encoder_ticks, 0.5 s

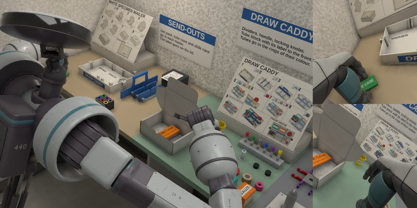R joints 59 62 -40 129 43 -74 47, 631 -250 996, 8 2 -100, 99 14 8, 64, tips 21 16 153, 30 100 155, 5 100 155. L joints 21 70 0 82 48 -54 38, 630 808 871, 1 2 -100, -79 -61 -2, 41, tips 21 -28 153, 30 -88 155, 6 -91 154. Torso joints 487. Base. Camera -387 -864 1963, 62 55 -56, 70 -72 7
2720,2754,1589,3517,2539,1202,2583,64,21,16,153,30,100,155,5,100,155,2290,2846,2045,2982,2591,1430,2483,41,21,-28,153,30,-88,155,6,-91,154,487,0,0,2048

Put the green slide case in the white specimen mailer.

2722,2752,1588,3516,2539,1199,2583,64,21,15,153,30,100,155,5,100,154,2290,2842,2042,2980,2584,1436,2484,17,21,-33,153,30,-78,155,6,-81,154,487,0,0,2048
